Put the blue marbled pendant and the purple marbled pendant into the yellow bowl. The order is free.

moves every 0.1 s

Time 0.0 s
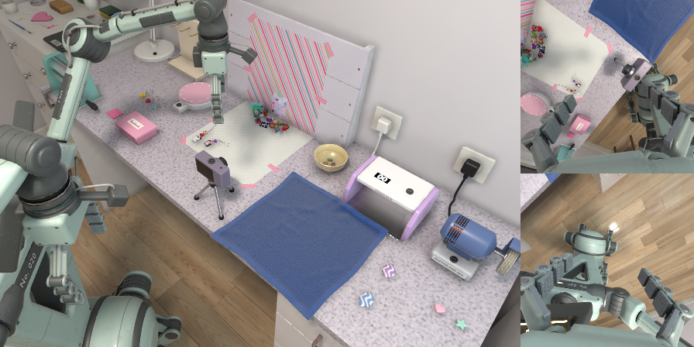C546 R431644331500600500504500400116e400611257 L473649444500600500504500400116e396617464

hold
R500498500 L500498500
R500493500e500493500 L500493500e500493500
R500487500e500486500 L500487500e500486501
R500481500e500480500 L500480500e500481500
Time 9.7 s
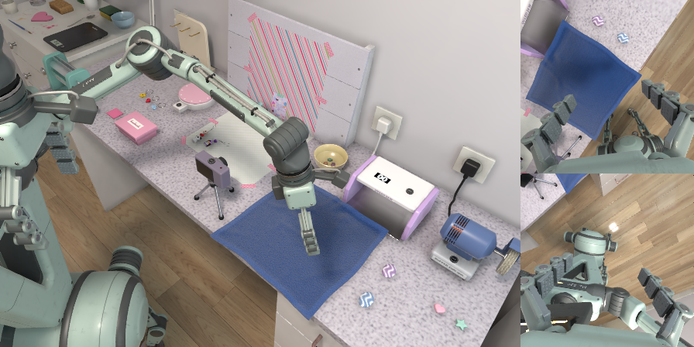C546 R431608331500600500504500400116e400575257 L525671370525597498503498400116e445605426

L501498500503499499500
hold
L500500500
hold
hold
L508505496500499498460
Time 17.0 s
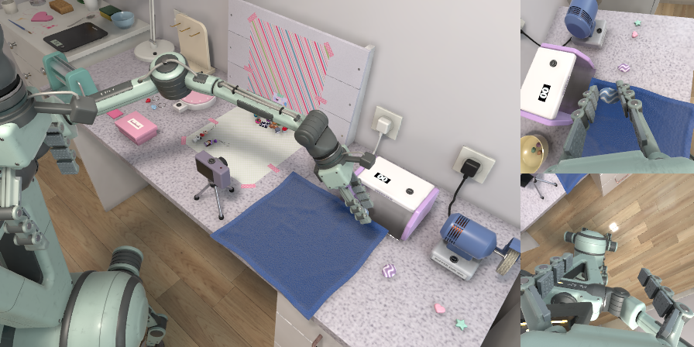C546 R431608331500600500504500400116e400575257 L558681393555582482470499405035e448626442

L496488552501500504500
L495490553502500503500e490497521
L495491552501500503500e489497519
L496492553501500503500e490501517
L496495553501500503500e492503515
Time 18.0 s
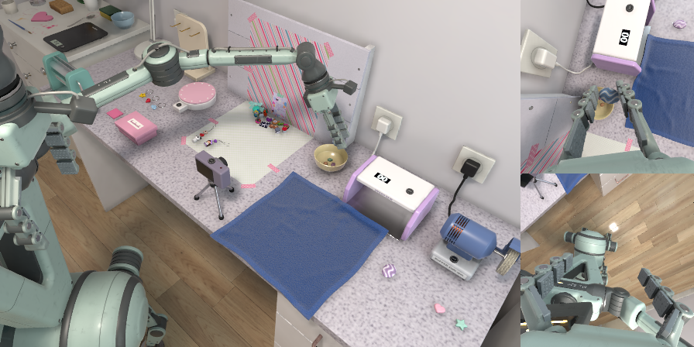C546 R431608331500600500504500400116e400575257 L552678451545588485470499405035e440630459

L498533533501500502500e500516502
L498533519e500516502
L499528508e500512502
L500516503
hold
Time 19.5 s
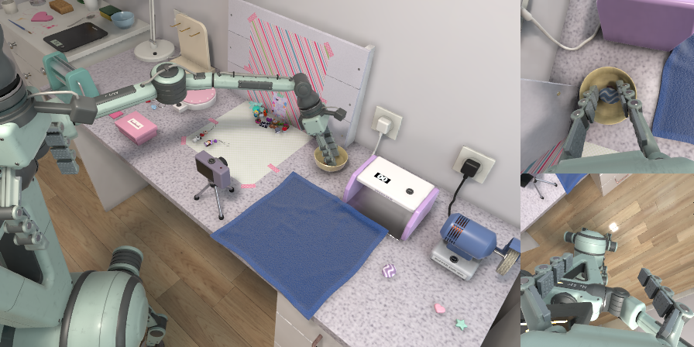C546 R431608331500600500504500400116e400575257 L551706460543589486469499405035e441644460

hold
hold
hold
hold
hold
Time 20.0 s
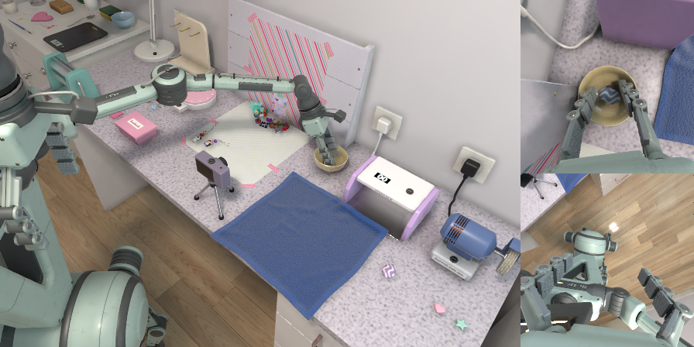C546 R431608331500600500504500400116e400575257 L551706461543589486470499405046e441644460

hold
hold
L500491499
L501480498500500500506
L502469494
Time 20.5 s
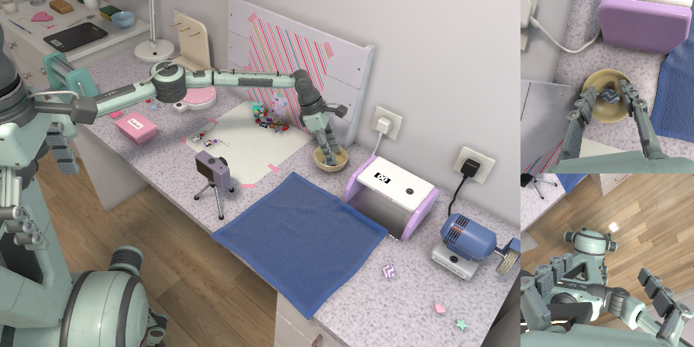C546 R431608331500600500504500400116e400575257 L552702460543589486470499405046e441642460

L503463488
L505461479e503479491
L508463470500499499500e506479488
L510469461500497498500e506480487
L511476456500496497500
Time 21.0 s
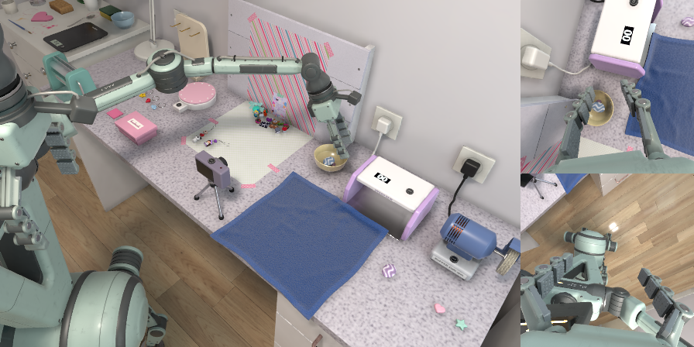C546 R431608331500600500504500400116e400575257 L556681444545588487472500404052e443632455

L512483453499495496500
L512488452499494496500
L513492450499494496500
L513496450499494495500e509493478
L512499450499494495500e510493475
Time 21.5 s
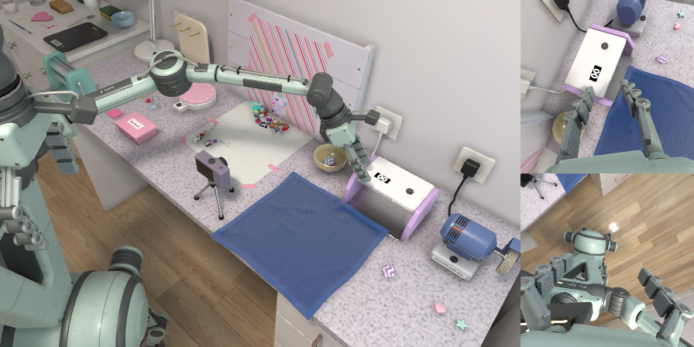C546 R431608331500600500504500400116e400575257 L563676418553584492484501401052e447627445

L512500451499494495500e510495472
L513502450500494495500e511499467
L513505451500494495500e511502464
L512509451499494495500e511505462
L512512452499494495500e509510460
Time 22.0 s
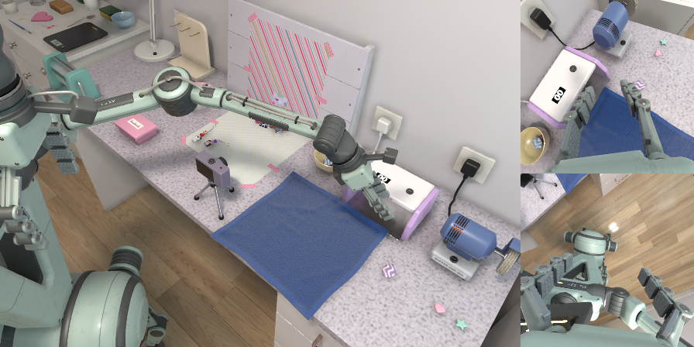C546 R431608331500600500504500400116e400575257 L570679390561579498495501400052e453627426

L511518453499495495500e509513457
L511524457499495496500
L509531465500495496500
L507535474500496496500
L504533485
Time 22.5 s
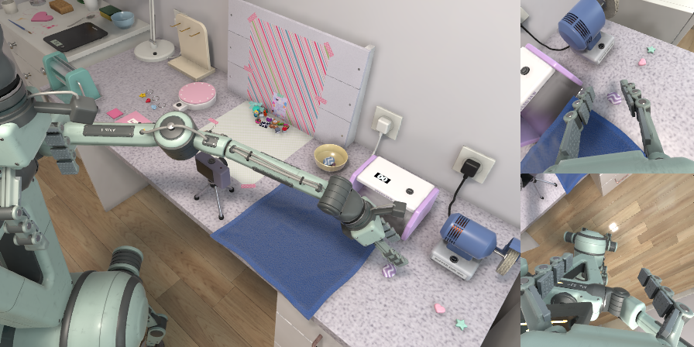C546 R431608331500600500504500400116e400575257 L575693372566575502504500400052e456639404

L502527494
L501515499
hold
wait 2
L500500500
L500504500
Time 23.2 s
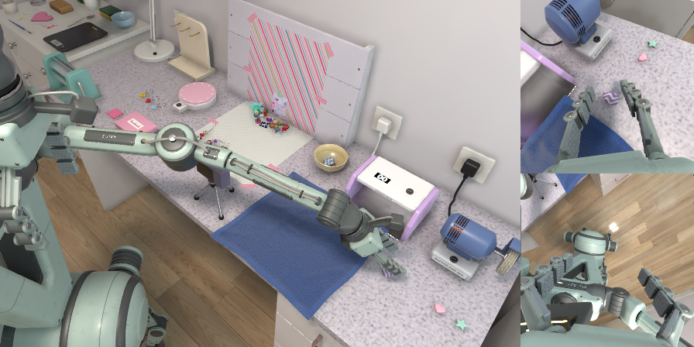C546 R431608331500600500504500400116e400575257 L575700370567574502504500400052e456644401

L500511500
L500517501
L501519500
L500517500
L500512500
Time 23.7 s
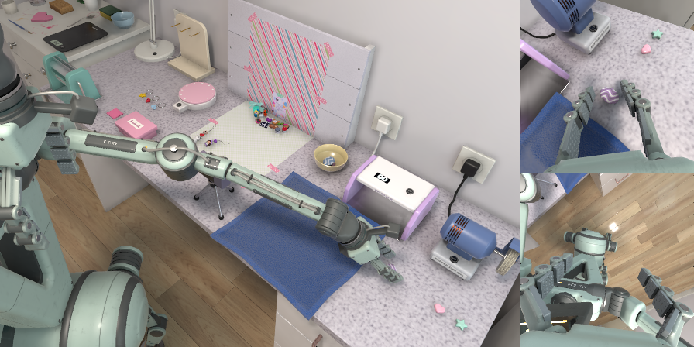C546 R431608331500600500504500400116e400575257 L575707370567574502504500400052e456649398

R500500500 L500507501
L500503499
hold
hold
L500501500500500500471
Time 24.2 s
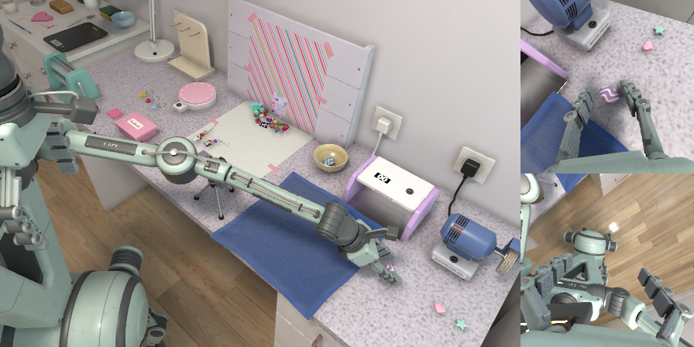C546 R431608331500600500504500400116e400575257 L575710370567574503504500400052e455651398

hold
hold
hold
hold
hold
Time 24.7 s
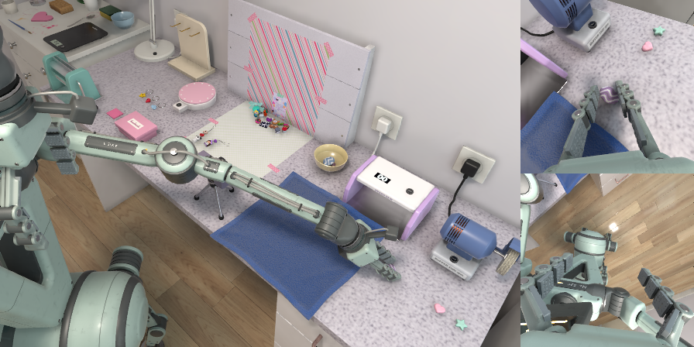C546 R431608331500600500504500400116e400575257 L575710370567574503504500400033e455651398

hold
hold
hold
hold
L499492501
L499480503
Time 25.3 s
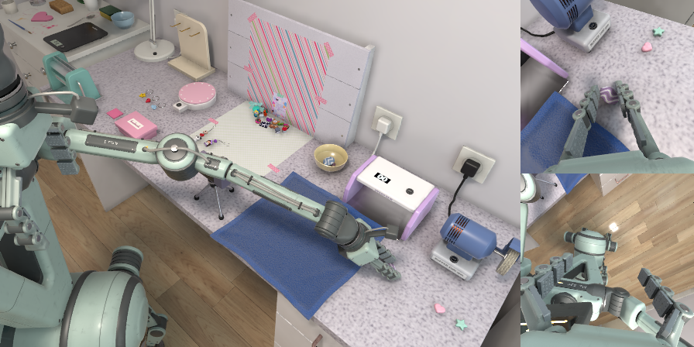C546 R431608331500600500504500400116e400575257 L575707371567574503504500400032e456649399

L499466509500500501500
L496459516499500503500e501467522
L493457526499500503500
L491461535500500504500
L489467542500500504500
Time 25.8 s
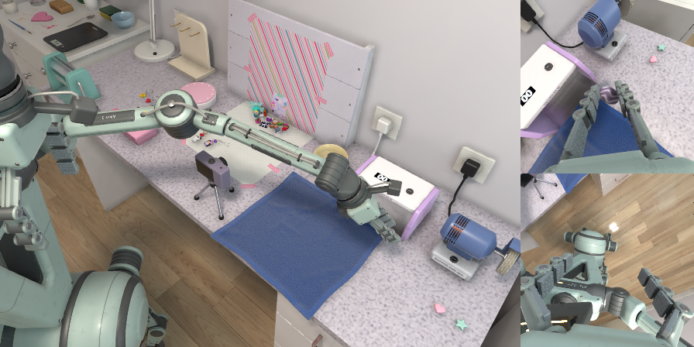C546 R431608331500600500504500400116e400575257 L572686384563577502504500400031e456633414

L488474547500500504500
L488479551500500505500
L487484553499500505500e490486538
L487489553499500505500
L487491554500500505500
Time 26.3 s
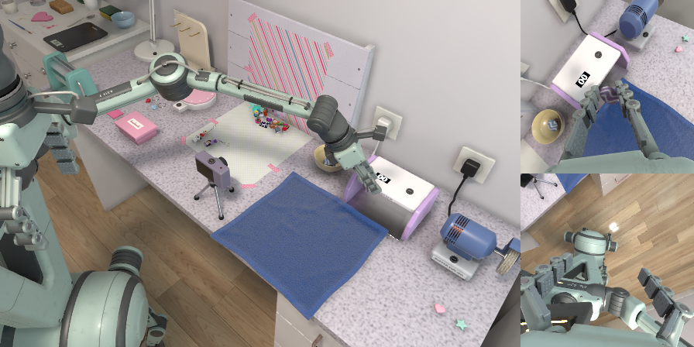C546 R431608331500600500504500400116e400575257 L565677409558582502504499400031e450624436

L487494554500500505500
L487496554500500504500e487497529
L486499554500500504500
L486502554500500504500
L487507553500499504500
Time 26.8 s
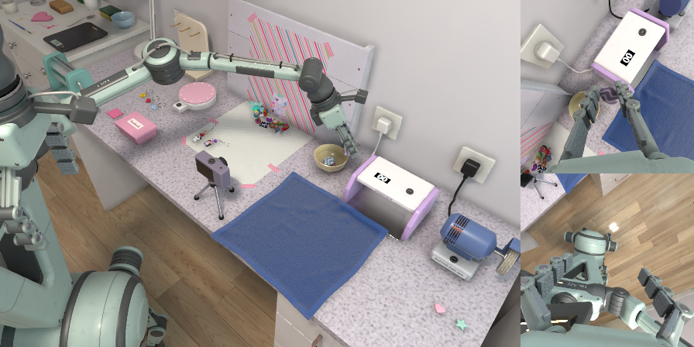C546 R431608331500600500504500400116e400575257 L557676438551586501504499400031e442624453

L487513551500499504500
L488522546501500504500e493510516
L491530537500500503500e495512512
L495532523500500502500
L498528511
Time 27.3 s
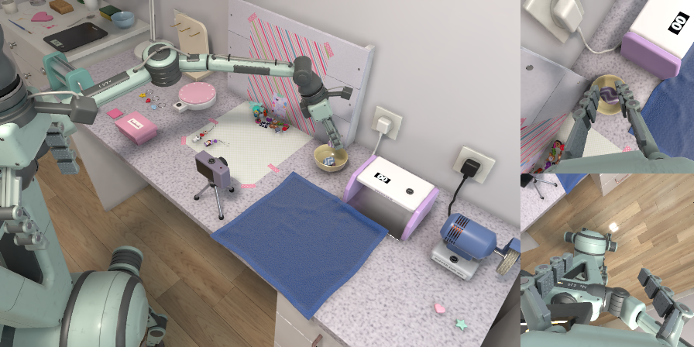C546 R431608331500600500504500400116e400575257 L552688460546589501504499400031e439631461

L499516503
hold
hold
hold
L500509500
L500517500
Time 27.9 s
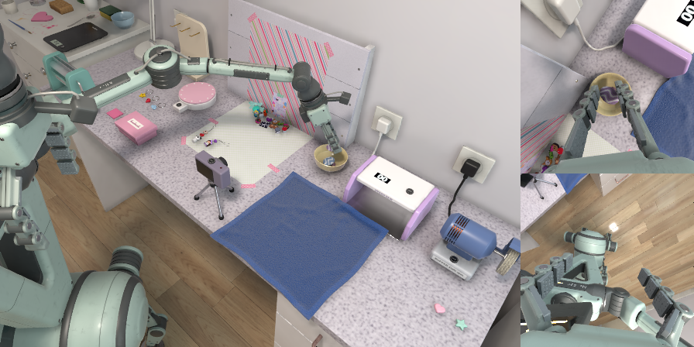C546 R431608331500600500504500400116e400575257 L551694461546589501504499400031e439633462

L500521500
L500520500
L500517500
L500512500500500500510
L500506500
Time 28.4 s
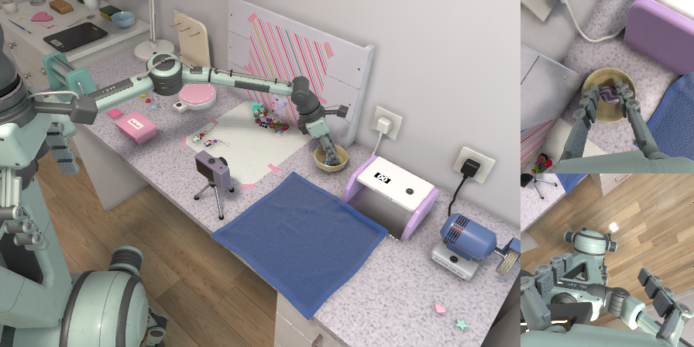C546 R431608331500600500504500400116e400575257 L552703461546589501504499400031e439638462

hold
hold
hold
hold
hold
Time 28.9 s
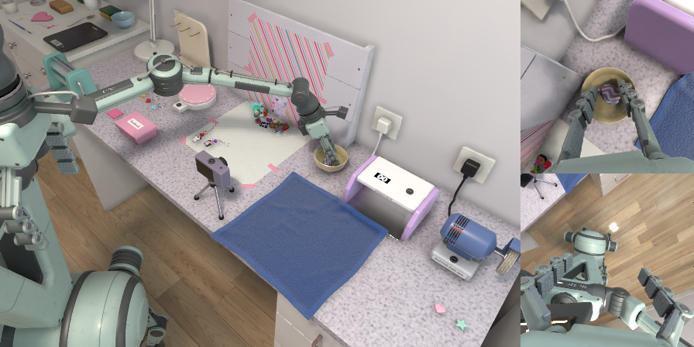C546 R431608331500600500504500400116e400575257 L552704461546589501504499400042e439638462

hold
hold
hold
L499491500
L496480499500500500528e497484503
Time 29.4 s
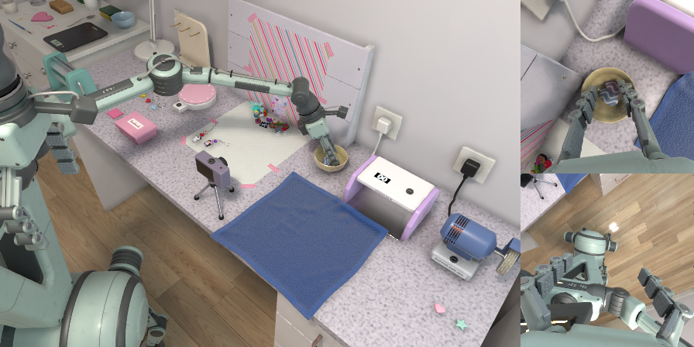C546 R431608331500600500504500400116e400575257 L551703461546589501504499400042e439638462

L489468497e489476510
L481462495e482476517
L474461493
L471463492500500501500
L473472493
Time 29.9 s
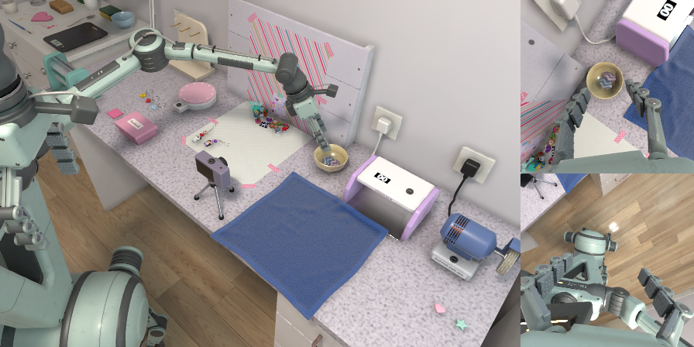C546 R431608331500600500504500400116e400575257 L541683458546589502504500400070e429625471

L479483494
L488493497
hold
hold
hold
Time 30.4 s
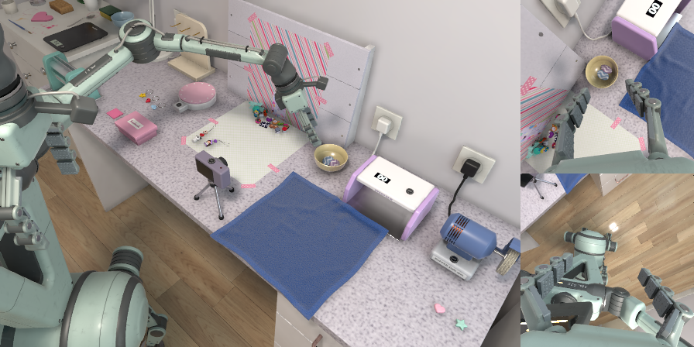C546 R431608331500600500504500400116e400575257 L535678457545589502504500400070e424623475

hold
hold
hold
hold
hold
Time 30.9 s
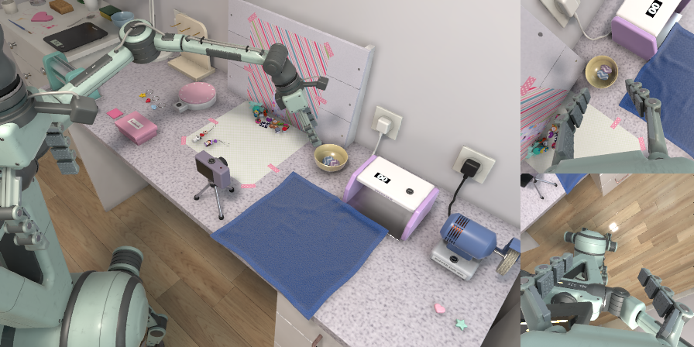C546 R431608331500600500504500400116e400575257 L535678456545589502504500400070e424623475

hold
hold
hold
hold
hold
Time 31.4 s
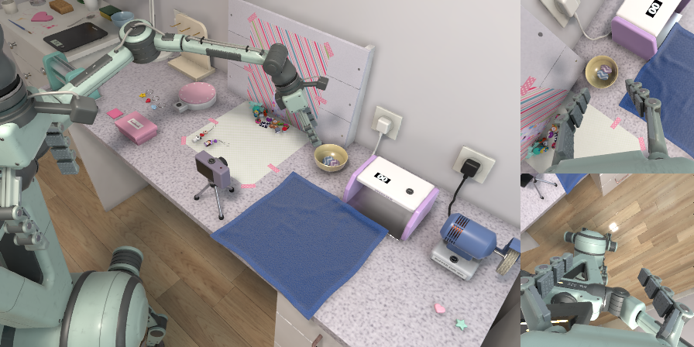C546 R431608331500600500504500400116e400575257 L535678456545589502504500400070e424623475

done
